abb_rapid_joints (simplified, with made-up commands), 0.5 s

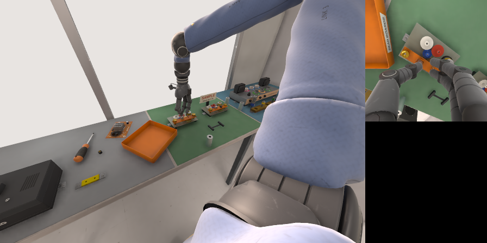R joints -20 132 16 122 -61 27 -147, 595 -471 88, 0 -2 -100, 33 -95 2, 16, tips 0 -20 177, 15 18 178, -15 19 178. Torso joints 506. Base. Head -40 37. Camera 119 -63 486, 61 -51 -60, -65 -76 0
MoveAbsJ [-19.6,132.2,15.8,122.0,-61.1,26.8,-146.5], v10, fine, tool0;
g_MoveTo 16.5;
Set_thumb [0.0,-20.1,176.9];
Set_index [15.2,18.3,178.1];
Set_middle [-15.2,19.4,178.5];
Set_torso [506.4];
Set_base [0.0,0.0,0.0];
Set_head [-40.3,36.9];

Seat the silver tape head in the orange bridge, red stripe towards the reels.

MoveAbsJ [-20.7,131.3,15.2,122.1,-60.0,25.4,-146.7], v30, fine, tool0;
Set_thumb [0.0,-20.4,176.8];
Set_index [15.2,17.9,178.3];
Set_middle [-15.2,19.5,178.3];
